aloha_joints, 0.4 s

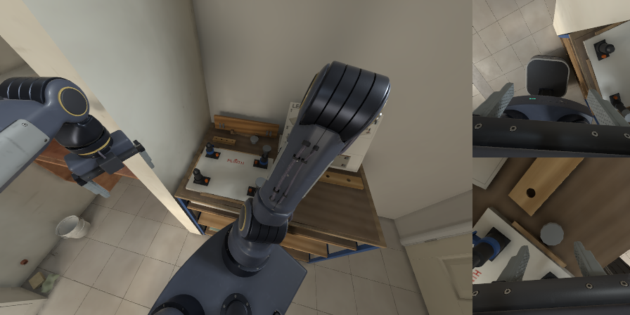R joints 49 -1 -26 123 -9 39 -148, 129 -498 124, 0 0 -100, -98 19 0, 67. L joints -44 25 0 80 -14 89 47, 377 -15 366, 0 0 -100, 0 -100 0, 110. Torso joints 580. Base. Head -46 52. Camera 23 -56 727, 42 -44 -79, -73 -69 0
[-0.773, 0.435, 0.008, 1.399, -0.249, 1.561, 0.815, 1.00, 0.852, -0.018, -0.451, 2.143, -0.156, 0.676, -2.580, 0.60, 0.580, 0.000, 0.000, 0.000, -0.811, 0.909]

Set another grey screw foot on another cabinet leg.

[-0.773, 0.435, 0.008, 1.400, -0.249, 1.560, 0.815, 1.00, 0.986, 0.149, -0.369, 2.180, -0.051, 0.477, -2.529, 0.60, 0.580, 0.000, 0.000, 0.000, -0.810, 0.908]
